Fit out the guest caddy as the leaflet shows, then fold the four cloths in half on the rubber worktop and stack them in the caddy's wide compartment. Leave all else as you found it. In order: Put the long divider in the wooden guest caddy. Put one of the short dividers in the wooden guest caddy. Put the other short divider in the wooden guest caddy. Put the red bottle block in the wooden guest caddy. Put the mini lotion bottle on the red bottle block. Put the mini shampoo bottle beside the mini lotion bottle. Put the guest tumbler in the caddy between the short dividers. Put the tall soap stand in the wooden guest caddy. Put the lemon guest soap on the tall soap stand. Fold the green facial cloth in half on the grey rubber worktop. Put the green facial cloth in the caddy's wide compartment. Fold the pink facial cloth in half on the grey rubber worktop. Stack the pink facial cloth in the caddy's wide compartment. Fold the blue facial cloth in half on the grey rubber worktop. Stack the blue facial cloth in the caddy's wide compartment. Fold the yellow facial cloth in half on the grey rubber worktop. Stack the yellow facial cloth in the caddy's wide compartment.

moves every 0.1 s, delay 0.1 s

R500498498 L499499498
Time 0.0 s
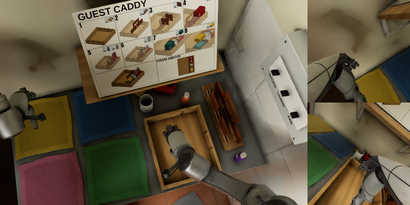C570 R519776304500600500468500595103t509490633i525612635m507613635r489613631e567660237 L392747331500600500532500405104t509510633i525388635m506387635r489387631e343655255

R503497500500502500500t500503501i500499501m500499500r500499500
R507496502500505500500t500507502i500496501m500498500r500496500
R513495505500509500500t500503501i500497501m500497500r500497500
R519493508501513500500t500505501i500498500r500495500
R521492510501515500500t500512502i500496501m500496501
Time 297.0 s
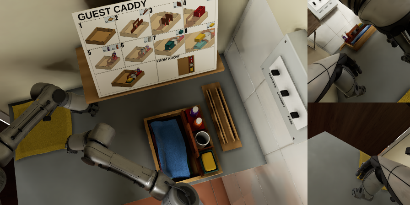C570 R428792303497600500400497503037t514524634i525577635m506577635r489578631e523747251 L429792343502600506400502503037t514476634i525423636m507423635r489422631e377714266

B515503527
B525505544
R498501501500500500500 B531506555
B533507558
B530507554
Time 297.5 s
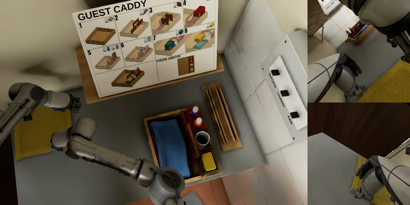C570 R405793307496600499401496488037t514524634i525577635m506577635r489578631e504747272 L400793348501600506401501489037t514476634i525423636m507423635r489422631e358714263

B523505542
B513503525
hold
hold
hold
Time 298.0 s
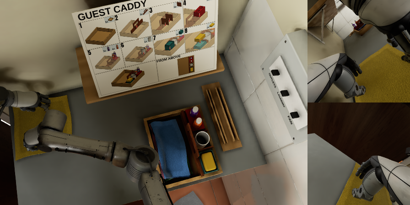C570 R387792308497600499403497478037t514524634i525577635m506577635r489578631e493747281 L378792348501600506402502478037t514476634i525423636m507423635r489422631e347713259

hold
hold
hold
hold
hold
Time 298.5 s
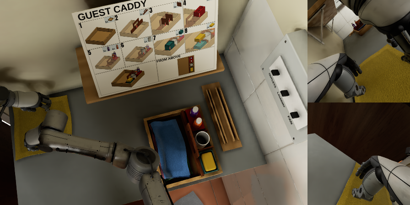C570 R387793308497600499402497478037t514524634i525577635m506577635r489578631e493747281 L378793348501600506402502478037t514476634i525423636m507423635r489422631e348714260

hold
hold
R498504500 L499503501
R495508502500501500500 L497508503
R493512503500502500500 L495513505501500499500
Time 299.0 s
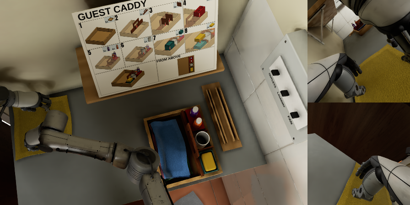C570 R387794308497600499402497478037t514524634i525577635m506577635r489578631e491747280 L378793348500600506402502478037t514476634i525423636m507423635r489422631e349715261

R492516504500502500500 L494516505502499499500
R494517504 L495517504
R495515503501501501500 L496516503
R498513501 L499513501
R501510499e496497500 L501509499
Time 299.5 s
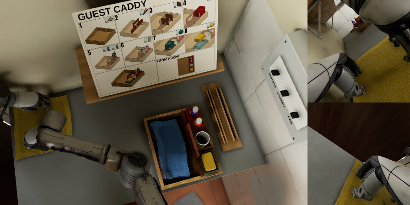C570 R383802311497600499402496481037t514524634i525577635m506577635r489578631e486748277 L375802351502600507403504478037t514476634i525423636m507423635r489422631e356722264

R502505499e497493503 L502504497
R502502499e497494502 L502501497
Re497497501 Li500499500
hold
hold
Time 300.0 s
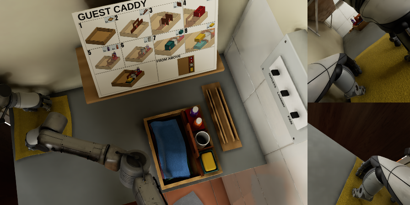C570 R383805311496600500402496481037t514524634i525578636m506578635r489578631e486746278 L375805352502600508403503478037t514477634i525423636m507423635r489422631e359724265

Li500498500
Rt500501500i500499500m500499500r500499500 Lt500498500i501500500m500501500r500501500
R501501499500500499500t500505500i500497500r500495500 Lt500495500i500502500r500504500
R501501499500500498500t501512498i500493499m500497499r500494500 Lt501489498i500506499m500503499r500506500
Rt502522495i499488497m500494498r500495500 Lt502480495i499511498m500506498
Rt503528492i499485496m500491498r500496500 Lt503474492i499515496m500508498r500504500
R501500499500500500500t501518494i499489497r500497500 Lt501482495i499511498r500503500
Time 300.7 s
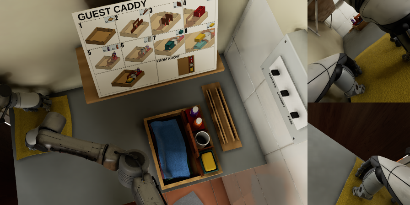C570 R383805311499600500402499481025t516532633i525572635m506575634r489573631e485746278 L375805352501600507403503478027t515469633i525427635m507426634r489427631e359724265

Rt499506498i500495499r500496500 Lt500492498r500503500
Rt498498501i500498500m500497500r500496500 Lt498501501m500502500r500504500
Rt498495503i500500501m500499501r500496500 Lt498504502i500501500m500502501r500504500
Rt498494503r500497500 Lt498505502m500501501
Rt498494502m500499501r500497500 Lt498505503i500500501r500503500
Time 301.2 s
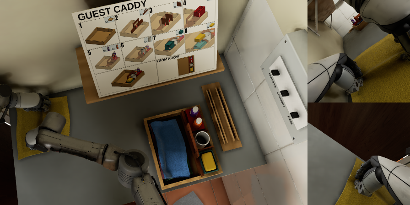C570 R382805311499600500402499481007t518543631i524564633m506568634r489567631e485746278 L375805352502600507403503478006t518456630i524435634m507432634r489433632e359724265

Rt499498501r500497500 Lt499502501i500501500m500501500
Rt499498501i500500501 Lt499500501r500502500
Rt499501500i500499500m500498499 Lt499497500i500503500m500503500r500502500
Rt500508498i500495499m500496499r500499500 Lt500492498i500506499m500504499
Rt501513495i499492497m500494498r500499500 Lt500489496i499509498m499505499
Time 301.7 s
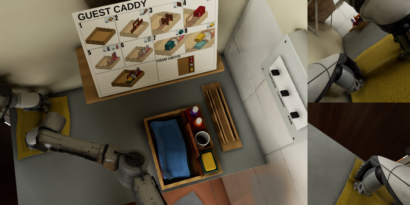C570 R382805311498600500402498481009t517541632i524564634m506567634r489563631e485746278 L375805352502600507403503478007t517458632i524435634m507433634r489436632e359724265

Rt501518492i499489496m500493498 Lt501486494i499511496m499506498r500502500
Rt501517492i499489496m500494498r500498500 Lt501485494i499511496m499507498r500502500
Rt501518492i499488496 Lt501483492i499513495m500507497r500502500
Rt501518492m500495499 Lt501482492i498513495m500507498
Rt501518492i498487496r500499500 Lt501482491i498514495m500508497r500501500
Rt501519492m499494498r500498500 Lt501482492r500501500
Rt501519492i498486495 Lt501481492r500502500
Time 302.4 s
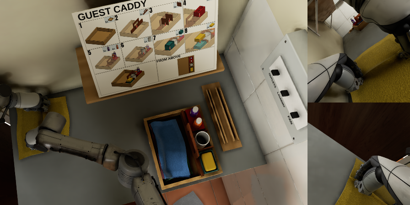C570 R382805311498600500402498481000t518545631i525562634m506561634r489560631e484746278 L375805352502600508403503478001t518454631i525438634m506436634r489440632e359724265

Rt502520491i498486495m499494498r500498500 Lt501481491m500508497
Rt502520491i497485495m500494498r500498500 Lt501481491i498515494m500509497
Rt502520491 Lt501481491
Rt502521490i497485494 Lt501480491
R502499499t502522491m500494498r500499500 L501498497t502480491r500501500
R502496499t502522491i498484494 L501496497t502480491
R502492499500500501500t502522490r500499500 L501492497t502480491
R502488499t502522489i498483493m500493497r500498500 L502487498t502480491
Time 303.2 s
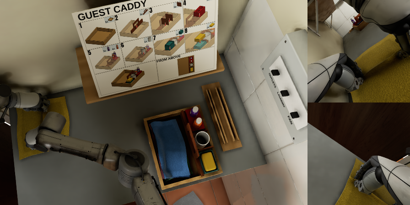C570 R382805311499600500402499481000t518546632i524562635m506560634r489558632e485746278 L375805352502600507403503478000t518453631i525438635m506436635r489442632e358724264

R502485499500500501500t502523489i497482493m500492497 L502484498t502480491m500509496
R501483499500500502500t502523489 L502483497t502480491
R502482499t502523489 L503481497t502480491i497516494m500510496e499488503
R502480498t502523489r500499500 L503479498t502480491e499488502
R503477498t502524489 L504476498t502480490e497490500
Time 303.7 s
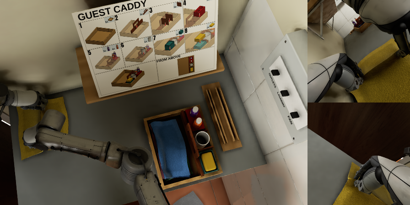C570 R383797311496600500402496481000t518546632i525561635m507560635r489556632e488744280 L375797351501600507403503478000t518453632i526438635m507436635r489442632e353719263

R504476498t502524489 L504475497t502479490r500501500e497489501
R505475499t502524489 L504474498t502479490m499510496
R505475499t502524489i497482493r500499499 L505475498t502479490
R505476499t502524489 L506476498t502479490i497516494
R505477499t502524488m499491496 L505476498t502478490
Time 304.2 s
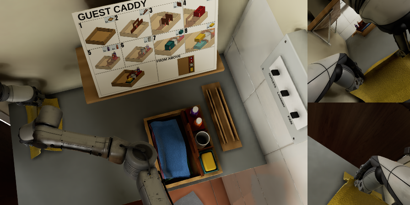C570 R384784311496600500402496481000t518546633i525561636m507560635r489555632e491739284 L376785351501600508403503477000t518454632i526438635m506437636r489443632e349711261

R505477498t503525488i497482492r500499500 L506476498t502478490
R506477498t503525488 L506477498t502478490m500510496r500501500
R506482498t503525488 L505481498t502477489i497516493e504490504
R504487499t503525488 L504486498t502477489m500511495
R502492499t503525488 L503493499t502477489
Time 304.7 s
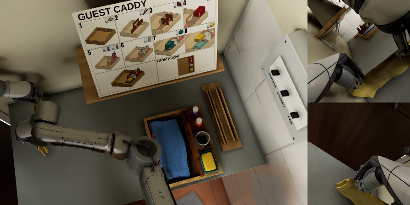C570 R387773310496600500402496481000t518546633i525560636m507559635r489554631e494734287 L379772351501600508403503478000t518454632i526439635m507437636r489444632e346703260

Rt503525488 L502497499t502477489i496516493
Rt503525488 Lt502477489
Rt503525488 Lt502477489
Rt503525488 Lt502477489
Rt503525488 Lt502477489
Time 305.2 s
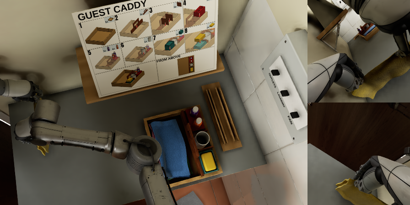C570 R387771311496600499402496481000t518546633i525560636m507559635r489554631e494734287 L379771351501600507403503478000t518454632i525439635m507437636r489444631e346703260

R502499498t503525488 Lt502477489
Rt503525488 Lt502477489
Rt503525488 Lt502477489
Rt503525488 Lt502477489
Rt503525488 Lt502477489
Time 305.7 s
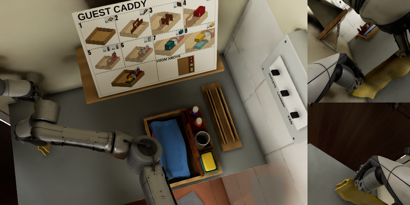C570 R387771310496600499402496481000t518546633i525560636m507559635r489554631e494734287 L379771351501600507403503478000t518454632i525439635m507437636r489444631e346703260

Rt503525488 Lt502477489
Rt503525488 Lt502477489
Rt503525488 Lt502477489
Rt503525488 Lt502477489
Rt503525488 Lt502477489
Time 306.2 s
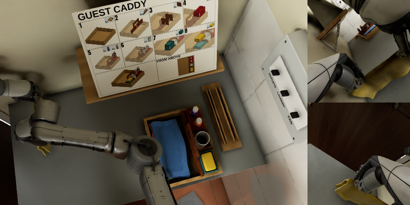C570 R387771310496600499402496481000t518546633i525560636m507559635r489554631e494734287 L379771351501600507403503478000t518454632i525439635m507437636r489444631e346703260

Rt503525488 Lt502477489
Rt503525488 Lt502477489
Rt503525488 Lt502477489
Rt503525488 Lt502477489
Rt503525488 Lt502477489
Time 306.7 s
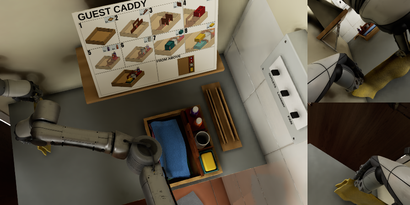C570 R387771310496600499402496481000t518546633i525560636m507559635r489554631e494734287 L379771351501600507403503478000t518454632i525439635m507437636r489444631e346703260

Rt503525488 Lt502477489
Rt503525488 Lt502477489
Rt503525488 Lt502477489 B496499492
Rt503525488 Lt502477489 B487498476
Rt503525488 Lt502477489 B477497459
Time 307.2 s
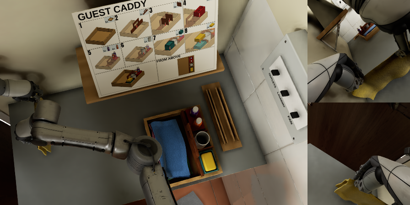C570 R389772311497600499402496483000t518546633i525560636m507559635r489554631e498734284 L382772352502600507402503479000t518454632i525439635m507437636r489444631e350703261

Rt503525488 Lt502477489 B470496447
Rt503525488 Lt502477489 B467495443
Rt503525488 Lt502477489 B469495445
Rt503525488 Lt502477489 B475496455
Rt503525488 Lt502477489 B485498472
